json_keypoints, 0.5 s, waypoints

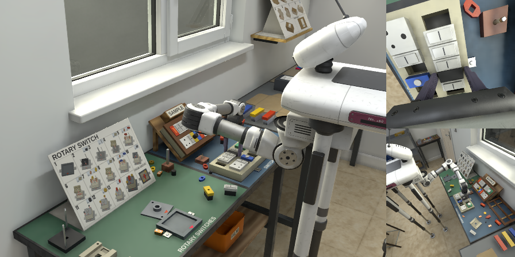R 578 -315 56, 0 0 -100, 100 -8 0, 63. Base. Camera -72 1303 971, 43 -80 -42, -88 -48 3
{"arm": {"points": [577.8, -314.9, 176.3, 537.2, -311.6, 56.1, 619.5, -318.2, 56.5]}, "base": [0.0, 0.0, 0.000]}

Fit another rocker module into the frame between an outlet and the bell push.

{"arm": {"points": [577.5, -314.6, 222.7, 537.0, -311.3, 102.5, 619.3, -317.8, 102.9]}, "base": [-0.2, 0.0, 0.000]}
